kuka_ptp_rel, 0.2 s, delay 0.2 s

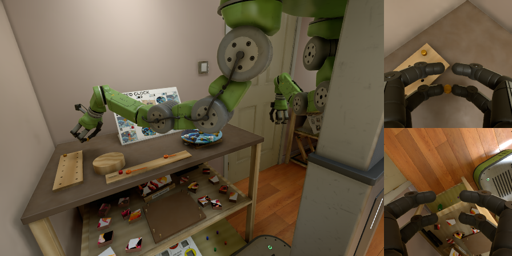R joints 37 -38 96 50 127 139 -60, 368 -414 849, 0 0 -100, -86 51 0, 30, tips 18 -23 131, 18 23 131, -18 23 131, -18 -23 131. L joints 32 30 39 39 15 -82 126, 670 603 925, 46 45 -76, 70 -72 0, 8, tips 18 12 131, 18 -12 130, -18 -13 132, -18 13 132. Torso joints 641. Base. Camera -230 537 1211, 81 -47 -34, -51 -86 -5

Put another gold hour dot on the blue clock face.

R: PTP_REL {A1 0.03, A2 0.53, A3 -1.61, A4 1.17, A5 -0.12, A6 0.18, A7 -0.15}
L: PTP_REL {A1 -2.57, A2 -6.43, A3 5.25, A4 3.87, A5 4.04, A6 -8.29, A7 4.14}
L: GRIP(8.0)
L: SET_middle({middle_x 0.0, middle_y 0.8, middle_z -0.9})
L: SET_ring({ring_x 0.0, ring_y -0.8, ring_z -0.9})
SET_torso({t1 3.5})
